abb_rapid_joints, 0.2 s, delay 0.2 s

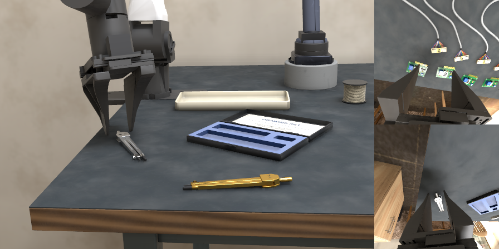R joints -7 -9 137 36 79 -31, 301 -320 16, 30 15 -94, -44 90 1, 32. L joints 1 28 72 83 92 2, 398 297 113, -5 4 -100, -2 100 4, 75. Camera 1017 -160 237, -95 -8 -29, -7 100 -4
T_ROB_R: MoveAbsJ [-6.9,-9.1,137.1,35.5,79.2,-31.1], vmax, fine, tool0;
T_ROB_R: g_MoveTo 32.0;
T_ROB_L: MoveAbsJ [1.4,27.7,72.3,82.8,92.3,2.5], vmax, fine, tool0;
T_ROB_L: g_MoveTo 75.0;

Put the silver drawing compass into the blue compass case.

T_ROB_R: MoveAbsJ [-6.8,-8.9,137.6,34.8,79.4,-30.9], vmax, fine, tool0;
